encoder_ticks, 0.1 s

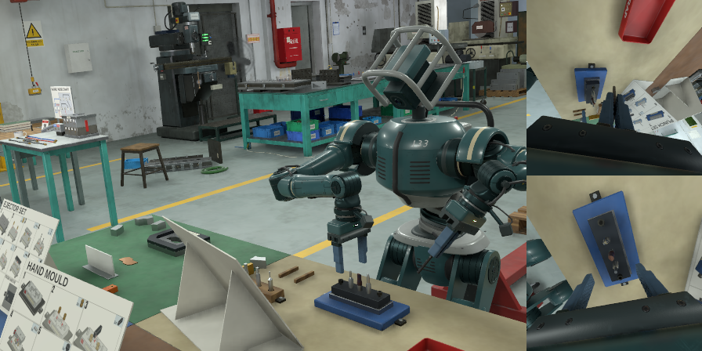R joints 79 7 -78 89 -101 100 -5, 426 44 124, -1 1 -100, 100 -8 -1, 74. L joints 66 87 -58 122 104 -61 119, 423 287 208, 39 -47 -79, 91 5 42, 5. Torso joints 379. Base. Camera 1513 945 703, -65 -72 -23, -73 68 -9
2949,2125,1166,3059,902,3186,1989,74,2802,3037,1390,3433,3233,1350,3405,5,379,0,0,2048

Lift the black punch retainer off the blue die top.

2937,2086,1141,3013,884,3164,1939,74,2803,3036,1391,3433,3233,1348,3407,0,379,0,0,2048
